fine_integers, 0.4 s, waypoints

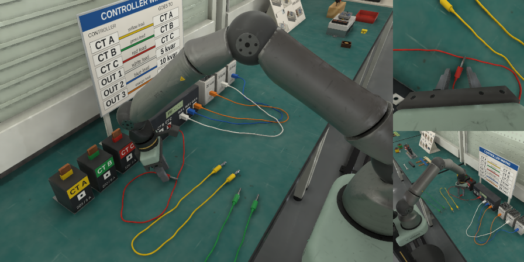R 573 116 23, -24 -19 -95, -63 78 0, 39. Base. Camera 139 584 684, 44 -65 -62, -83 -56 0
57345,11623,2266,9408,-26785,1486,3862,0,0,0

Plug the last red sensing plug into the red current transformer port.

57316,11660,1655,9410,-26792,1488,3862,-2,0,0
